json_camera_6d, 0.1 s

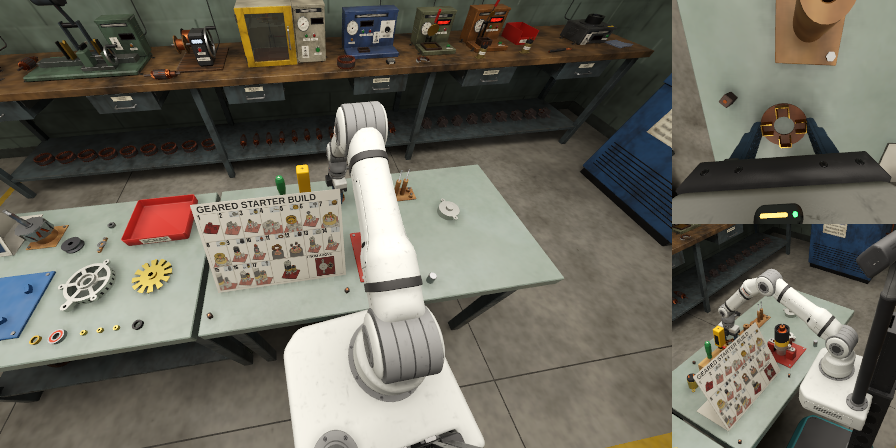R 4 -119 1049, -1 60 80, 28 77 -57, 63. Base. Head -15 53. Camera 782, 0 -60 -80
{"arm": {"position": [0.004, -0.119, 1.049], "rotation": [0.960, -0.220, 0.171, 0.278, 0.771, -0.573], "gripper": 0.063}, "base": [0.000, 0.000, 0.000], "head": [-0.261, 0.926]}

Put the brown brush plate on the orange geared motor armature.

{"arm": {"position": [0.005, -0.123, 1.041], "rotation": [0.960, -0.221, 0.171, 0.279, 0.770, -0.573], "gripper": 0.053}, "base": [0.000, 0.000, 0.000], "head": [-0.259, 0.925]}
